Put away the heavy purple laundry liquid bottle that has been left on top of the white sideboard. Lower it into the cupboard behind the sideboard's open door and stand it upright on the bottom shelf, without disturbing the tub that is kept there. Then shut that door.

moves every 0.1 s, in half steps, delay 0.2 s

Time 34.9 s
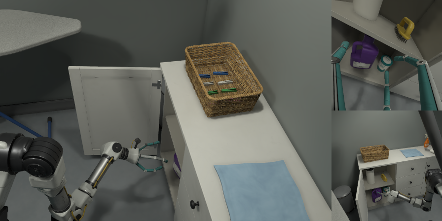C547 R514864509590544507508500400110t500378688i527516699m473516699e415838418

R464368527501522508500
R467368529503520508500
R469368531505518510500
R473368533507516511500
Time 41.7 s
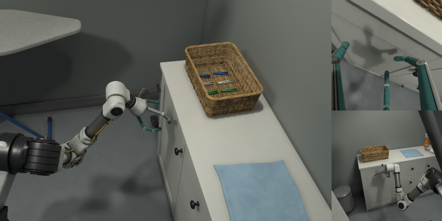C547 R516800510569571511516500401110t500378688i527516700m473516699e412818475

R532502493e517490511
R526500496500502502500e505486516
R510498497i506500501e490484519
R490496501i516502503e476486518
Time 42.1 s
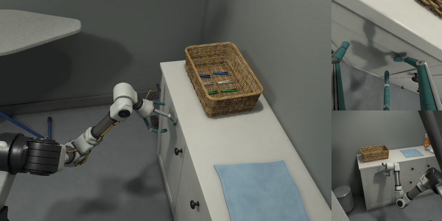C547 R521801509568572512516501401106t500378688i520514698m473516699e415816477

R464490503i524503504e461492512
R440482505i528503503e452494506
R424474507i525503501
R418476507i503502500e459504492
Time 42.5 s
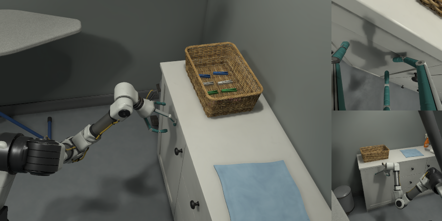C547 R518800509568572511515501401113t500378688i532516700m473516699e409815479

R430480506i486499499e471508491
R450484503i480498499
R472492503i486498499
Ri493499499
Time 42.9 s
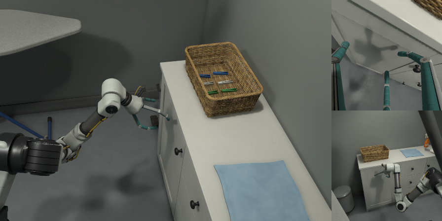C547 R505797511568572511515501401115t500378688i534517700m473516699e403815477

R496496498
hold
hold
hold
hold
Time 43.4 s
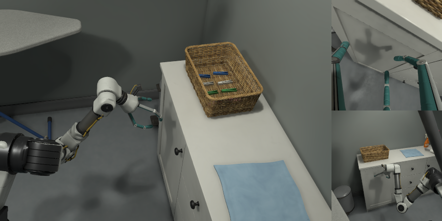C547 R503796511568572511515501401111t500378688i528516699m473516699e402815478

R498496500
hold
hold
R498496500
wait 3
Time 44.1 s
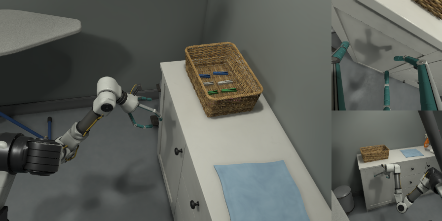C547 R503796511568572511515501401111t500378688i528516699m473516699e402815478

hold
hold
hold
hold
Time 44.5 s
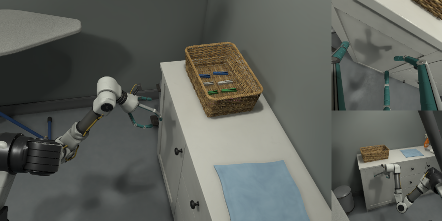C547 R503796511568572511515501401111t500378688i528516699m473516699e402815478

hold
hold
hold
hold
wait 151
done
